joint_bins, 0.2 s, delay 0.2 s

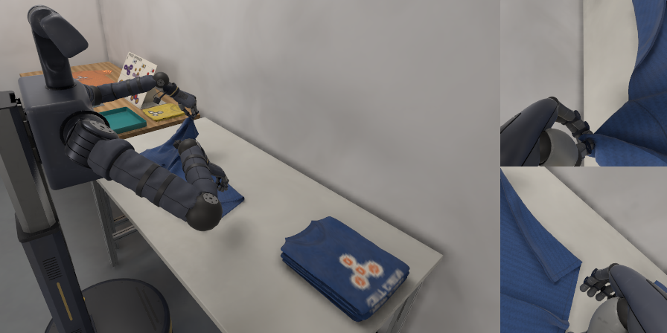R joints 55 51 -75 129 36 -80 68, 440 -148 133, -9 -1 -100, 99 14 -9, 60, tips 15 9 125, 21 84 125, 4 84 125, -13 85 122, -28 88 109. L joints 39 58 -33 98 65 -60 -35, 602 355 203, 33 27 -91, -63 78 0, 0, tips 17 -44 122, 22 -57 125, 8 -53 123, -10 -43 56, -22 -42 51. Torso joints 751. Base. Camera -37 -1074 876, 49 70 -52, 83 -55 5

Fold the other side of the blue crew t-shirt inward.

124 130 126 124 123 139 123 203 128 125 128 128 131 128 128 131 128 128 131 128 128 132 127 125 131 129 134 125 128 134 0 128 128 128 128 128 128 128 128 128 128 128 128 128 128 128 128 128 128 128
